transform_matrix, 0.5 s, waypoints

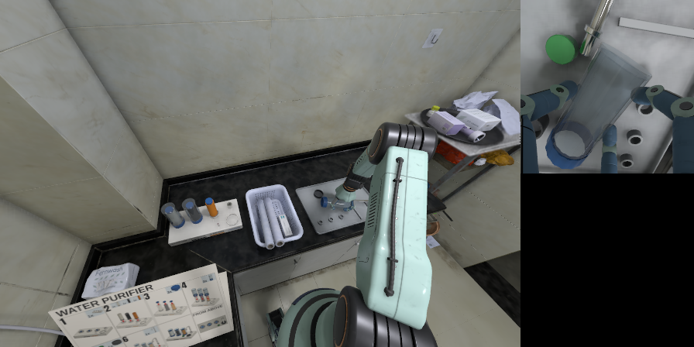R 410 -344 37, -1 0 -100, -93 37 1, 61, tips 0 -45 147, 29 21 145, -28 20 145. Base. Head -16 48. Camera 46 189 827, 65 -18 -74, -27 -96 0
matrix: -0.374 -0.927 -0.006 0.410 -0.927 0.374 0.000 -0.344 0.002 0.006 -1.000 0.037; gripper: 0.061; thumb: 0.000 -0.045 0.147; index: 0.029 0.021 0.145; middle: -0.028 0.020 0.145
base: 0.000 0.000 0.000
head: -0.274 0.832

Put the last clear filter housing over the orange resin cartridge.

matrix: -0.324 -0.946 0.026 0.411 -0.946 0.325 0.018 -0.343 -0.026 -0.019 -0.999 0.073; gripper: 0.063; thumb: 0.000 -0.040 0.146; index: 0.035 0.018 0.146; middle: -0.035 0.018 0.146
